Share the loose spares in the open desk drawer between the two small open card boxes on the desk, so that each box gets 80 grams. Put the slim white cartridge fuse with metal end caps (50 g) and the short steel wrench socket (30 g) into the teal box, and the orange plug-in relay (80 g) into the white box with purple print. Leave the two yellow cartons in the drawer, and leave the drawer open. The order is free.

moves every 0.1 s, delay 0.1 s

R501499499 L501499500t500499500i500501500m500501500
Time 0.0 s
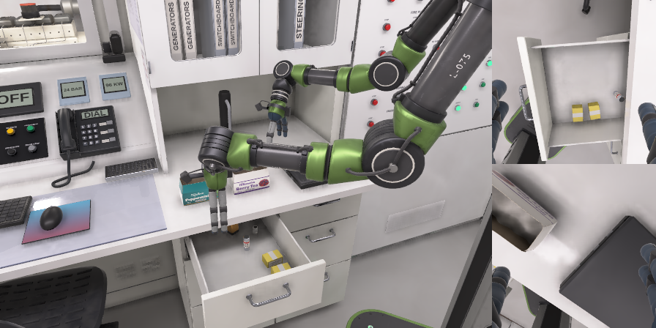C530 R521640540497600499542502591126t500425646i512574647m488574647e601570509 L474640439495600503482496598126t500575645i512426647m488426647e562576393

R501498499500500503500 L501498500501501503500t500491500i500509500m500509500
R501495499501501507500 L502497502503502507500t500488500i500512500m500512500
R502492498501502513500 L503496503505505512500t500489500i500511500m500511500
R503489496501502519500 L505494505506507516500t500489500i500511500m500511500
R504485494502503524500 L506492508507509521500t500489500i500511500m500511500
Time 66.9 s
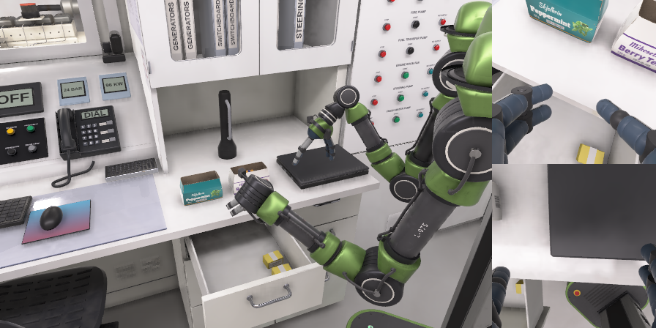C530 R553650524487599507590508543126t500425646i512574647m488574647e626657492 L490662470458571557575492565044t500531646i512470647m488470646e570656394

L497514432503487497500
L497514433502487497500
L498515433502487496500
L498516433501487496500
L498517433500487496500
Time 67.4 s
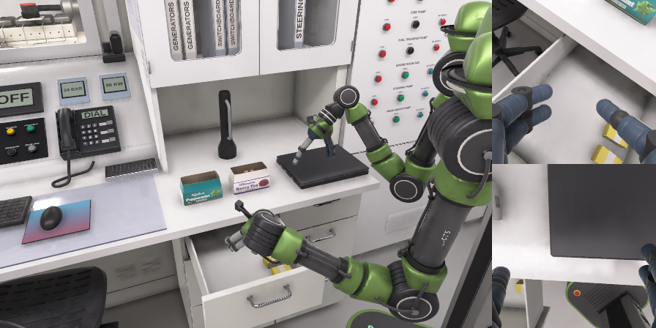C530 R553650524487599507590508543126t500425646i512574647m488574647e626657492 L488669439451571550560485579044t500531646i512470647m488470646e586658385

L498518434500487496500
L499520435499487495500
L499522437499488494500
L499523442498490493500
L498523448498492492500
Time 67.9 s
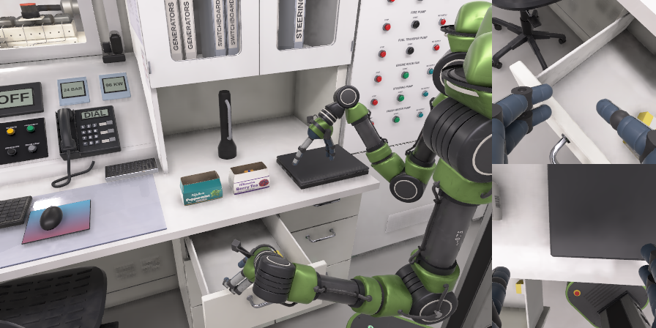C530 R553650524487599507590508543126t500425646i512574647m488574647e626657492 L487677411449575542544481588044t500531646i512470647m488470646e591658385

L498523458498494493500
L498525470498495494500
L499526483
L499524494499498498500
L499518502
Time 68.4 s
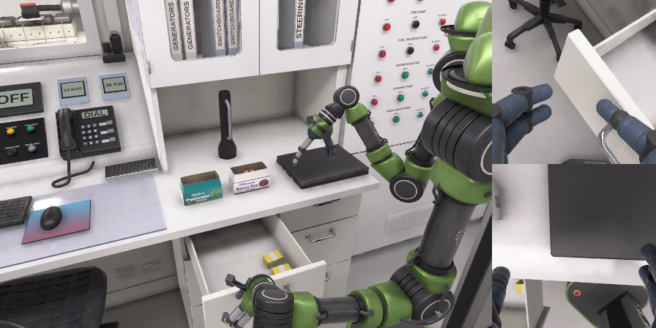C530 R553650523487599508590508543126t500425646i512574647m488574647e626657492 L486688399452580537537480591044t500531646i512470647m488470646e589658384

L498510507
L497504510
L496500511
L497499509
L499499506
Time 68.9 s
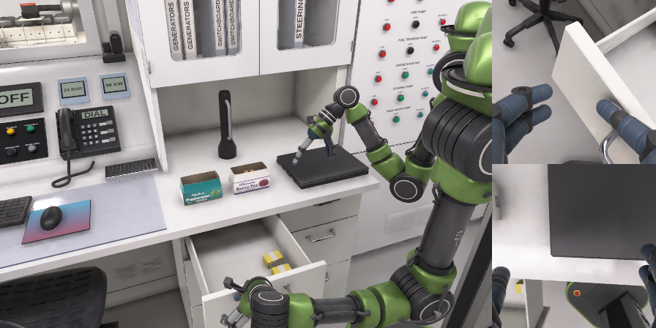C530 R553650523487599508590508543126t500425646i512574647m488574647e626657492 L484691403452580537536480591043t500531645i512470647m488470646e589658384

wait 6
L501499501
hold
hold
hold
L502497497t500501500
L503493494
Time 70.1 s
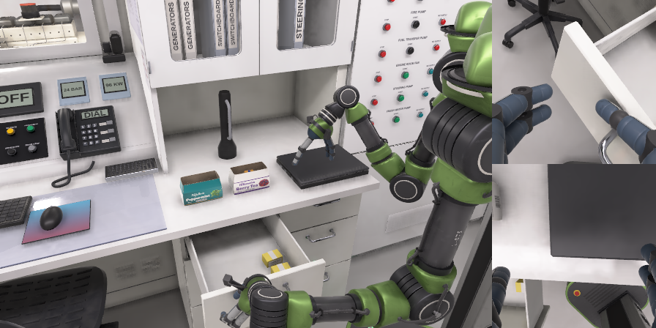C530 R553650524487599508590508543126t500425646i512574647m488574647e626657492 L484691404452580537536480591043t500531645i512470647m488470646e589658384

L504484490
L504474489
L504462490
L503453492
L503446494
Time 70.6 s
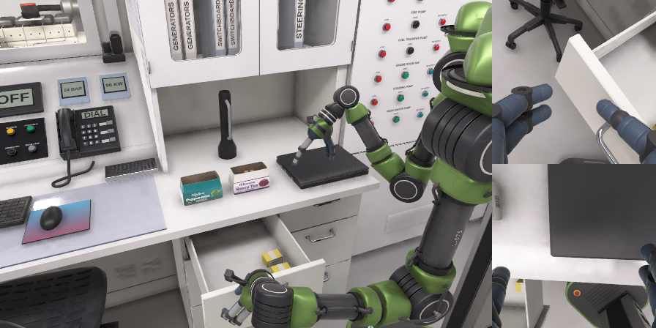C530 R553650524487599508590508543126t500425646i512574647m488574647e626657492 L486681400452580537536480591044t500531645i512470647m488470646e588658384

L503444495
L503449496
L502457497
L501473498
L501486499
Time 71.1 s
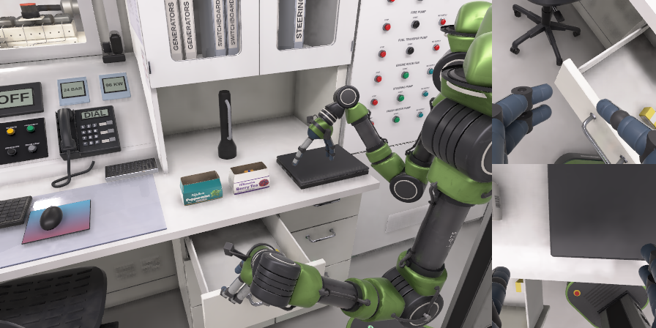C530 R553650524487599508590508543126t500425646i512574647m488574647e626657492 L486659398452580536536480591044t500531645i512470647m488470646e581658382

hold
hold
hold
hold
hold
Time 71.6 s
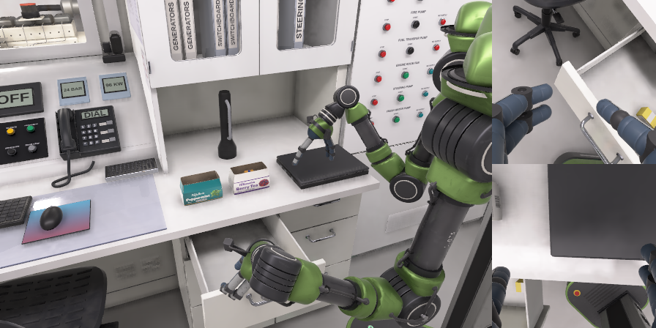C530 R553650523487599508590508543126t500425646i512574647m488574647e626657492 L487658398452580537536480591044t500531645i512470647m488470646e580658382

hold
hold
hold
hold
hold
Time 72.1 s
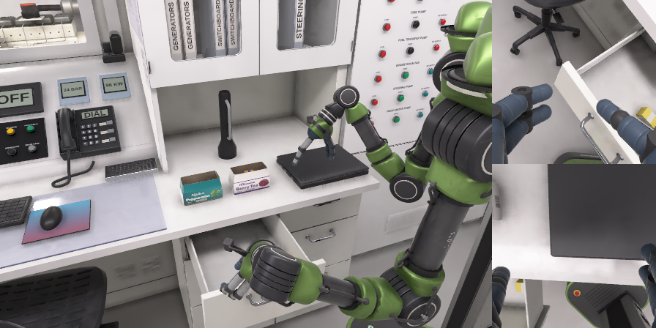C530 R553650523487599508590508543126t500425646i512574647m488574647e626657492 L487658398452580537536480591044t500531645i512470647m488470646e580658382

done
